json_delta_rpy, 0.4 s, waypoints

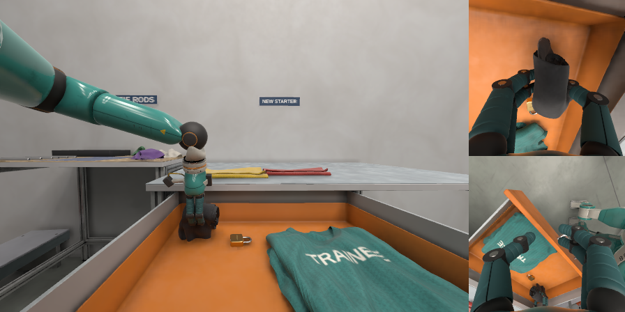R 393 -183 260, -1 0 -100, -100 0 1, 36, tips 0 -27 145, 12 26 146, -12 26 147. L 472 388 77, 21 15 -96, 77 58 26, 23, tips 0 25 146, 12 -15 147, -12 -15 147. Base. Head 34 3. Camera 164 52 275, 82 57 -5, 57 -82 0

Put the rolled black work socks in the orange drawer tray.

{"right": {"position": {"x": -0.2, "y": 0.2, "z": -0.2}, "thumb": {"thumb_x": 0.0, "thumb_y": -0.6, "thumb_z": 0.0}, "index": {"index_x": 0.0, "index_y": 0.5, "index_z": -0.2}, "middle": {"middle_x": 0.0, "middle_y": 1.2, "middle_z": -0.1}}, "left": {"position": {"x": -8.0, "y": -6.4, "z": -17.2}, "rotation": {"roll": -2.8, "pitch": 3.2, "yaw": -0.1}, "grip": 0.16, "thumb": {"thumb_x": 0.0, "thumb_y": -0.8, "thumb_z": 0.0}, "index": {"index_x": 0.0, "index_y": 0.9, "index_z": -0.2}, "middle": {"middle_x": 0.0, "middle_y": 0.4, "middle_z": -0.6}}, "base": {"forward": 0.0, "left": -0.2, "turn_left": 0.0}, "head": {"pan": -0.1, "tilt": 0.0}}
